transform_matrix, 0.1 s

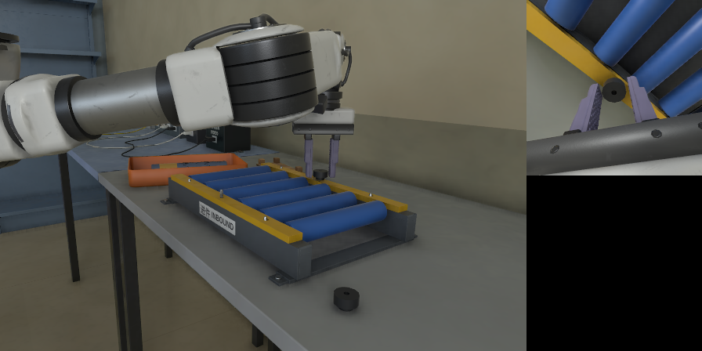R 780 39 876, 0 -1 -100, -88 47 -1, 34. Base. Camera 342 -560 1043, 45 86 -24, 89 -46 2
matrix: -0.468 -0.883 0.004 0.780 -0.883 0.468 -0.015 0.039 0.011 -0.010 -1.000 0.876; gripper: 0.034
base: 0.000 0.000 0.000

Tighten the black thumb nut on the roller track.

matrix: 0.010 -1.000 0.001 0.780 -1.000 -0.010 -0.013 0.040 0.013 0.000 -1.000 0.875
